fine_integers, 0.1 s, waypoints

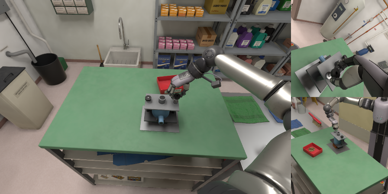R 449 -306 179, 1 0 -100, 30 95 1, 20, tips 13 21 104, 20 55 105, 6 53 105, -8 36 47. Base. Head -22 48. Camera 124 -32 620, 62 -25 -74, -38 -93 0
44923,-30636,17858,4774,31001,83,2024,1255,2123,10423,2030,5474,10544,575,5340,10527,-834,3585,4670,0,0,0,-3855,8369

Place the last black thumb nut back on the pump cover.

44933,-30692,16689,4778,31004,78,529,1333,3286,10114,1951,4949,10344,498,4766,10315,-830,3548,4747,-8,14,0,-3744,8369
